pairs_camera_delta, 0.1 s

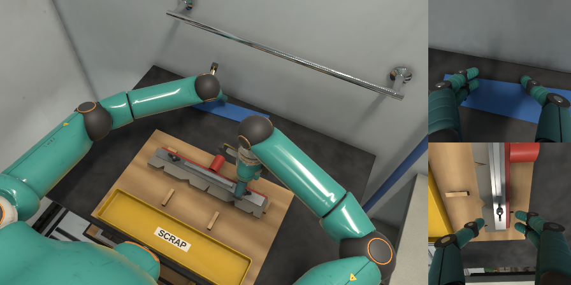R 83 107 905, 1 54 84, 48 -74 48, 52, tips 0 -35 145, 12 34 146, -12 34 146. L -21 -162 1162, -1 -8 100, 94 34 4, 72, tips 0 46 146, 12 -44 147, -12 -44 147. Base. Camera 916, 0 -54 -84

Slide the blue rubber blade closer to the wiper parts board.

R: position x=+0 y=+0 z=+0 grip=+1 thumb thumb_x=+0 thumb_y=+0 thumb_z=+0 index index_x=+0 index_y=+0 index_z=+0 middle middle_x=+0 middle_y=+0 middle_z=+0 | L: position x=-9 y=+14 z=-9 rotation rx=-2.0 ry=-0.7 rz=-0.1 grip=-1 thumb thumb_x=+0 thumb_y=-1 thumb_z=+0 index index_x=+0 index_y=+0 index_z=+0 middle middle_x=+0 middle_y=+0 middle_z=+0
